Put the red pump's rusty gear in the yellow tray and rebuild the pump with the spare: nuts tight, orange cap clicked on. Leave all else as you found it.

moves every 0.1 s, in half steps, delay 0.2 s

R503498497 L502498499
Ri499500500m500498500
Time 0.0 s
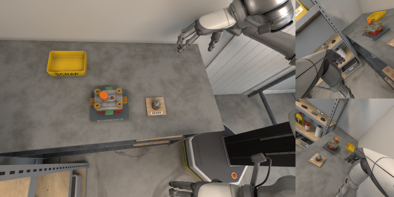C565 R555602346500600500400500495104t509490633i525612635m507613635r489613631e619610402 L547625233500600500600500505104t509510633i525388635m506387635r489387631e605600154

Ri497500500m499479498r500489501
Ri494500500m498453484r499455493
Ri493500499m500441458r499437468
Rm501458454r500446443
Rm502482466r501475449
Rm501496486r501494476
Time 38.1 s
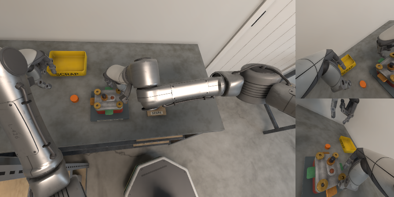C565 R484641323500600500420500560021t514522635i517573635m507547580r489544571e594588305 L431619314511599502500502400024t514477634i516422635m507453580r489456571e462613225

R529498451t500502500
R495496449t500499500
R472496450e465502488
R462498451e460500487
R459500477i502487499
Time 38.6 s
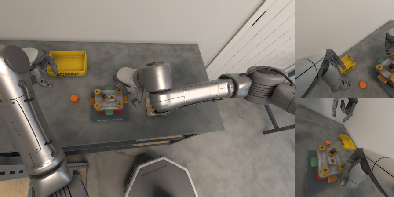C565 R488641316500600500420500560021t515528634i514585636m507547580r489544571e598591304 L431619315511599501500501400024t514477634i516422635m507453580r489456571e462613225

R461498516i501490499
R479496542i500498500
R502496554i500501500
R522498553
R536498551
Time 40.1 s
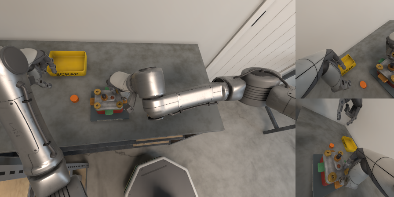C565 R485642314500600500419500559016t515528634i517574635m507547580r489544571e595592303 L431619314511599502500502400024t514477634i516422635m507453580r489456571e462613225

Ri499502500
hold
hold
hold
R523496512
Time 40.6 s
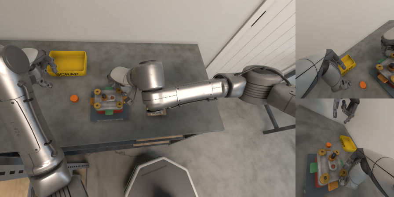C565 R485642318500600500419500559016t515528634i516573635m507547580r489544571e595590304 L431619315511599501500502400024t514477634i516422635m507453580r489456571e462613225

R539494517e532492515
R530494495
R504496462
R481498448
R467498449
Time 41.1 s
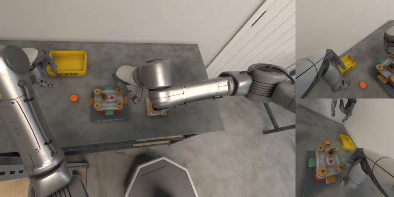C565 R490641318500600500420500560019t515528634i515579636m507547580r489544571e599591305 L431619315511599501500501400024t514477634i516422635m507453580r489456571e462613225

R458498476i503487499
R461498516i502490499
R477498544i500498500
R502498554
R522498553i499502500e516484518
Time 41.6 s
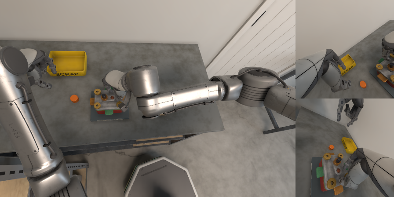C565 R480641316501600500419501559015t515528634i517572635m507547580r489544571e590590302 L431619314511599502500502400024t514477634i516422635m507453580r489456571e462613225

R537498552t501506500e528486520
R545498522t502513499
R547498481t502510499
R530498452t500502500
R504496444t500499500
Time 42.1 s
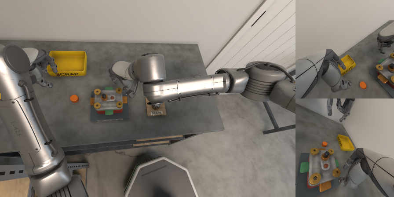C565 R488641322500600499420500559015t515529634i516574635m507547580r489544571e599589306 L431620315511599501500501400024t514477634i516422635m507453580r489456571e462613225

R483498444
R468500451
R458500479t500499500i503486499
R459496517i502489499
R477496544i500497500e473474508
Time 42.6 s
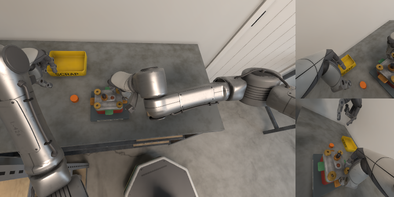C565 R484642312500600500419500559017t515528634i516575635m507547580r489544571e594592302 L431619314511599501500501400024t514477634i516422635m507453580r489456571e462613225

R501498552i499501500e496478514
R522498553e516484518
R536498551t501507499
R528500510t502514499i500501500
R511502464t502511499
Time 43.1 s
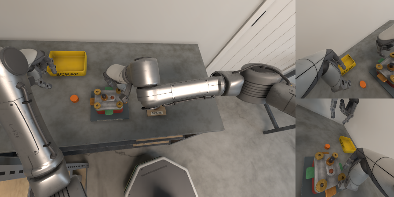C565 R483641321501600500420501560026t513518635i516573635m507547580r489544571e592588304 L431619314511599502500502400024t514477634i516422635m507453580r489456571e462613225

R504500456t500502500
R502496475t500501500
hold
Rt500499500
hold
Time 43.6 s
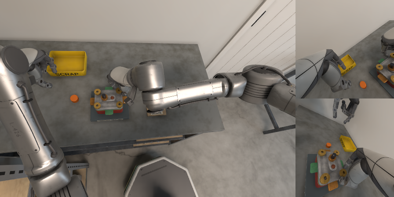C565 R485642318500600500419500559015t515529634i516574635m507547580r489544571e595590304 L431619314511599502500502400024t514477634i516422635m507453580r489456571e462614225

Rt500499500
hold
hold
Rt500502500i500499500
Rt501505500i500495500
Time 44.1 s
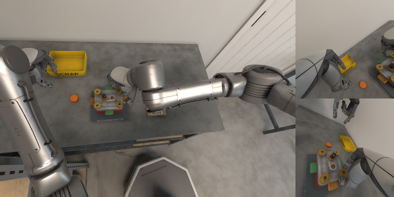C565 R485642318500600500419500559016t515528634i516574635m507547580r489544571e595590304 L431619315511599501500502400024t514477634i516422635m507453580r489456571e462614225

hold
Rt501504500i500495500
Rt500504499i500496499
Rt501511497i502489497m500500497r500500497
Rt502519494i503483494
Rt502519494i503482494m500500496r500500497
Rt502520494i503481494m500500497r500500497
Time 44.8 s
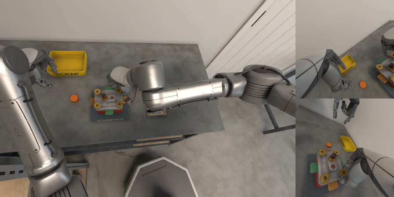C565 R485642318500600500419500559010t515532634i517569635m507547578r489544570e595590304 L431619315511599501500502400024t514477634i516422635m507453580r489456571e462614225

R502492499t502520494m500500497r500500497
R502486499t502520494m500500497r500500497
R502486499t502520493m500500497r500501497
Rt502520493i502481493m500500497r500501497
Rt502520493m500500497r500501497
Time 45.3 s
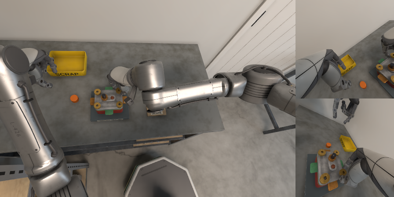C565 R485641318500600500419501559009t516532634i517568636m507547573r489544565e595590304 L431619315511599501500501400024t514477634i516422635m507453580r489456571e462614225

Rt502520494m500500497r500501497
Rt502520494m500501497
Rt502520494r500501499
Rt502520494m500501499r500501499
R503498497t502520494
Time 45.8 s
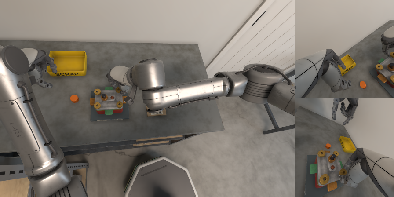C565 R485640318500600500419500559009t516532634i516568635m507547569r489546561e595589305 L431619314511599501500502400024t514477634i516422635m507453580r489456571e462614225

R503490500t502520494
R502476509t502520494
R501476531t502520494
R501492562t502520494
R500510588t502520494e488474513
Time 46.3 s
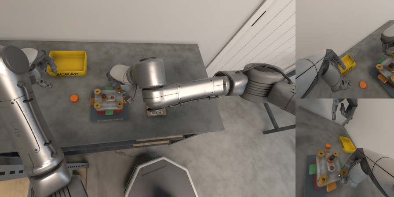C565 R485637319500600500419500559009t516532634i516568635m507548568r489547560e595587306 L431619314511599501500502400024t514477634i516422635m507453580r489456571e462614225

R499518599t502520494e481472511
R499526602t502520494e473476505
R499534599t501520494e463482497
R500548588t501520494
R501564571t501520494
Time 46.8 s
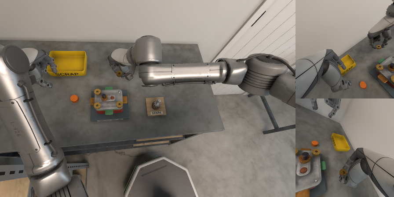C565 R484642343501600499419501559009t516532634i516568635m507548568r489547560e590581308 L431619315511599501500501400024t514477634i516422635m507453580r489456571e462614225

R502570548t501520494
R503562524t501520494
R502550509t501520494
R503536500t501520494
R503522495t501520494
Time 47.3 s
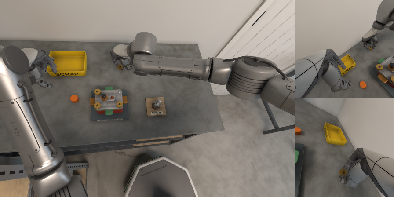C565 R483658357501600499419501559009t516532634i516568635m507548568r489547560e579583302 L431619315511599501500501400024t514477634i516422635m507453580r489456571e462614225

Rt501520494
Rt501520494
Rt501520494
Rt501520494
Rt501510497i502491497
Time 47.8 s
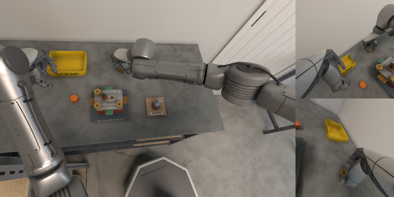C565 R483662357500600500419500559010t516532634i516568635m507548568r489547560e577585300 L431619315511599501500502400024t514477634i516422635m507453580r489456571e462613225

R503498497t500501500i500500501
Rt500499500i500501500
hold
Rt500500499i500501500
Rt500500499i500502500
Rt500496500i500506500m500500501r500500501
